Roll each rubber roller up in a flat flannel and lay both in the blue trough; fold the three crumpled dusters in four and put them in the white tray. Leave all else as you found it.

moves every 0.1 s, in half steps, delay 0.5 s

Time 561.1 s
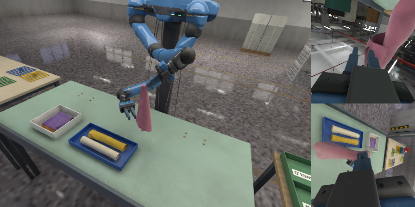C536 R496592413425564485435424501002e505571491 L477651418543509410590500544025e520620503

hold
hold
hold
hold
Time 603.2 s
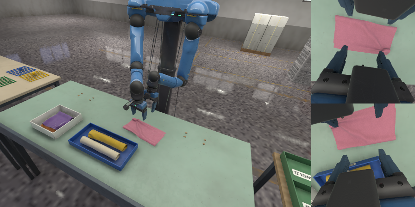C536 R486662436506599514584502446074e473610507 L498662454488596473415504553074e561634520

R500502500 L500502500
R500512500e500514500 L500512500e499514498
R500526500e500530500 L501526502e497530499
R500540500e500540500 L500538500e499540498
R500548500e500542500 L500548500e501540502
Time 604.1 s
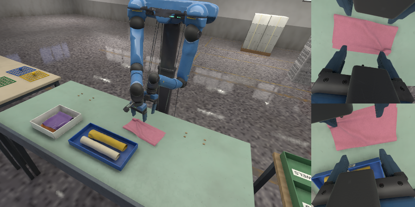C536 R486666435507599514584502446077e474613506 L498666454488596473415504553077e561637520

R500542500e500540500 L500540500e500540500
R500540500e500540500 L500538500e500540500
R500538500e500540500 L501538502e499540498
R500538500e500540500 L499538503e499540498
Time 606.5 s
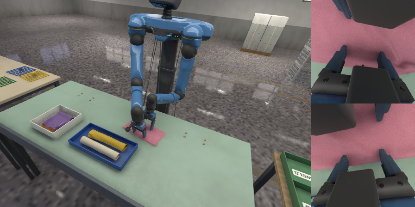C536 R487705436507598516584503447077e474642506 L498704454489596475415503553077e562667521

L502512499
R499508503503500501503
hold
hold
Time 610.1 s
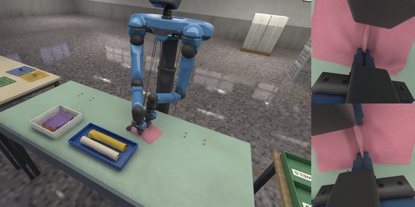C536 R488706439507599516584502447006e474644509 L499705456488596476415503553008e564667522

R497506497502500499514 L496510495502500499511
R497506497 L498510494
R499506496503500501511 L499510496499500498511
R497506497 L498508494
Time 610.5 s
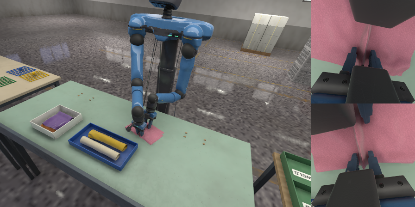C536 R488706438507599515584502447034e474643508 L499705456488596475415503553039e563667522

R497506497500500500511 L498510494499500498511
R496506495 L498510494
L499510496
hold
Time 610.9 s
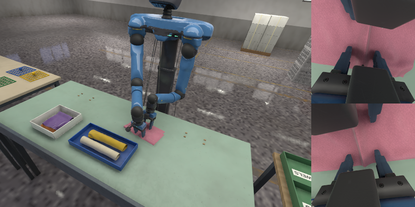C536 R487705437508599515585502447061e474643508 L498705455488596476415502553061e563667521

hold
R497490499 L501496497
R497476499 L501482497
R499468498 L499472498
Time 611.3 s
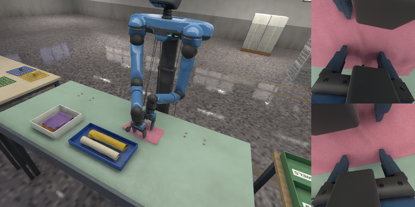C536 R487705437508599515585501447077e474642507 L498705454487596476415502553076e562667521

R500470500501500502497 L500470500
R499478504501502502497 L503478501499502498500
R498486507499506503500 L504486501499504498495
R495492510499510503500 L508492499499508498500
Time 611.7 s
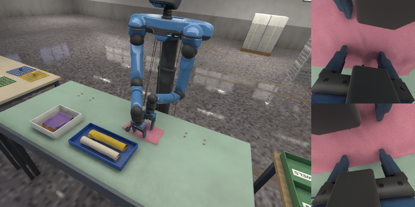C536 R487704437508599515585502447077e473643507 L498704454488596476415503553076e562667521

R494492515497516503492 L512494498501512497490
R492494520496520506500 L516494497501516496500
R490494522496524506494 L516492499501520496494
R490494526496526506500 L519494500501522496500
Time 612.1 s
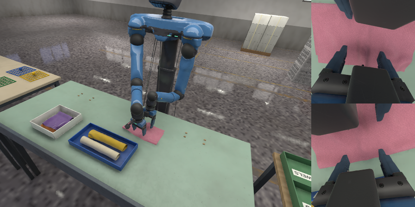C536 R486698437507599515584503446074e474642507 L498699454489596476416504554076e561667520

R488496529494528506494 L522496497501524496494
R488496529494530506500 L522496497501526496500
R487498530494532506495 L522496497500526494495
R487498530496532506500 L524498496500526494500
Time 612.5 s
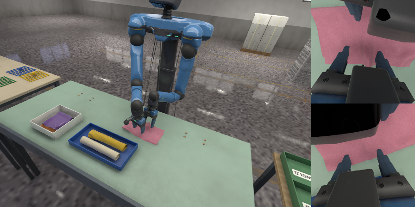C536 R485697440505599511576503435060e473647512 L501697453488597477422506562060e561667520

R488498527495530504496 L523498494500526494496
R491498524495530504500 L519498494500526494500
R493500525495528504500 L519498494500526494497
R493500525496526501500 L519500494500526494500
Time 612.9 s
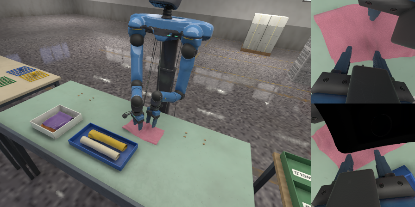C536 R482695446503600505559503419049e472653520 L506696453487597480436507576049e562667521

R493500523496526501495 L516500493500526494500
R495500523496528501500 L516500493498528494500
R495502525496530501500 L518500492498530494495
R495500525496530501500 L520500491500530494500
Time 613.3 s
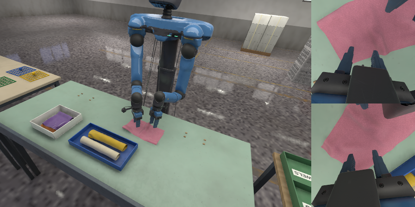C536 R480695452500600501538501408045e471657528 L510696451488598483453510588042e563667521

R496500527498530501496 L520500491499532492500
R496500527498530501500 L518500492499532492500
R495500525496530501500 L518498490499532492496
R495500525496530499500 L518498490499534492500
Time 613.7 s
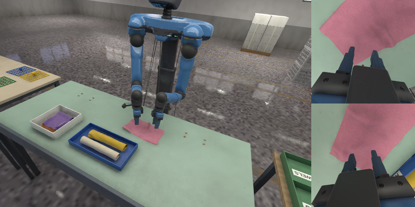C536 R479695457499600498521498402040e471660534 L514696450489598484470512595042e563667521

R495500525497530499496 L518500490500534494500
R495500525497530499500 L518500492500532494500
R497500524497528499500 L518500492500530494497
R499500521497526499500 L516500493500530494500
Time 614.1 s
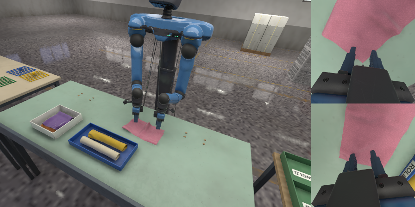C536 R478695463498600496497495400036e470662541 L518696448491599486495513599037e562667520

R498500520498524501497 L515500493500528494500
R497500518498522501500 L514500491501524496500
R497500518497520499500 L512500492501522496500
R499500515497516499500 L509498495501520496500
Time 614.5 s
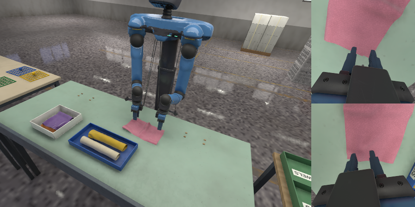C536 R476695469497600493471492405032e470664547 L523695446493599489524513596030e562667518

R497500511497512499500 L508498498499516498497
R498500507498508501500 L506500498499508498497
L502500499499502498497
L500500500500500500497
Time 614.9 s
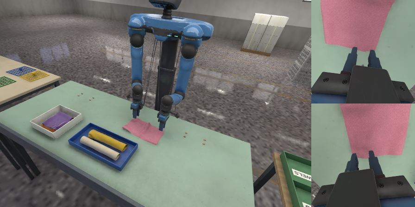C536 R476695473496600492454491412029e469665551 L526696444495599491544511589030e562667517

hold
hold
hold
R497508503502498499500 L499508504502498499503
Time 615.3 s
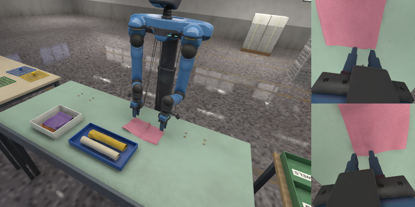C536 R475695475495599490447489416029e469666555 L528696443496599491552510585030e561666516

R493518504504498499503 L499516509504496499505
R489522506506498498500 L499522511506494498500
R489524504506498498504 L499524511506494498506
R490524503504500499500 L499524511504496499500
R495520504504500499500 L501522508502496499500
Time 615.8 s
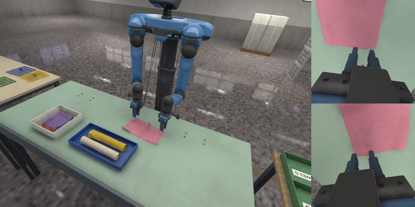C536 R475695475495599490447489416029e469666555 L528696443496599491552510585027e561666516

R497516503 L501518504
R498514501 L501514502
R500514500 L500512500
R500512500 L500512500
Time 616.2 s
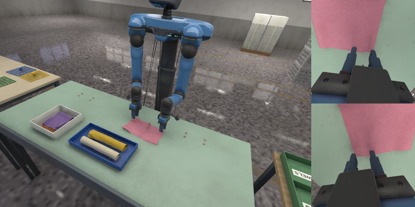C536 R474699476496600494449493415033e468666555 L527699445497600494550507587033e562667517

R500510500 L500510500
R500508500 L500506500
L500508500
hold
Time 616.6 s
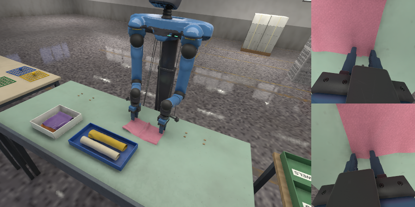C536 R473704477497600496449495414033e468666556 L527704446498600495548505588033e562667519

hold
R499506498500500500495 L499508498500500500495
R499506496500500500490 L497508497500500500490
R496506495 L496508495
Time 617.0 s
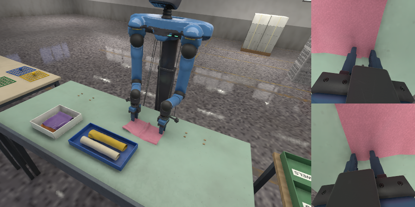C536 R473706477497600496449495414033e468666556 L527706446498600495548505588033e563667519

R496506493498500501490 L496508493500500500490
R495504491498500501490 L495508491500500500490
R495504491500500500490 L496506493500500500490
R496504493500500500490 L498506492500500500490
R496504493500500500490 L498506492500500500490
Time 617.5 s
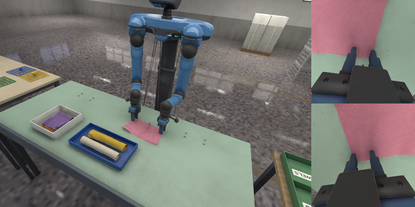C536 R473706476497600496449495414033e468666556 L527706446498600496548505588033e562667518

R496504493500500500490 L496506493
R498504494500500500494 L496506495500500500493
R498504494501500502494 L498506492500500500493
R496504495501500502494 L498506492500500500493
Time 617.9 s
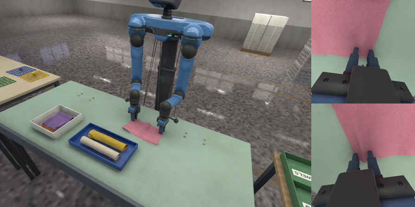C536 R472706475498600496449495414023e468666555 L526706445498600496548504588023e562667517

R496504495500500500495
L499508498500500500495
hold
R500504500
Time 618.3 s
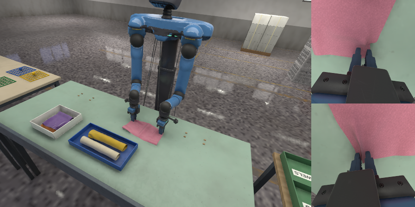C536 R471706474498600496449495414013e468666554 L526706444498600496548505588014e561666516

hold
hold
hold
L500496500
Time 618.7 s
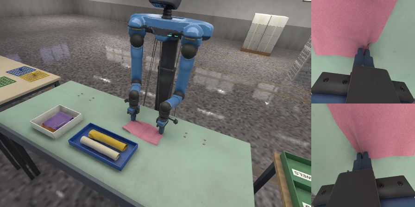C536 R471706473497600496449495414003e468666553 L525706443498600496548505588005e561666515

L500486500
L500482500500496500500
L499482503500492500510
L499484503500486500508
L499488503501480502512
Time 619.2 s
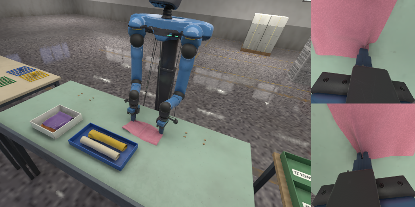C536 R471706473497600495449495414003e468666553 L525706443498600496548505588000e561666515

L499490504501474502500
L500490506503468501518
L499490509503466501500
L499490509501466502506
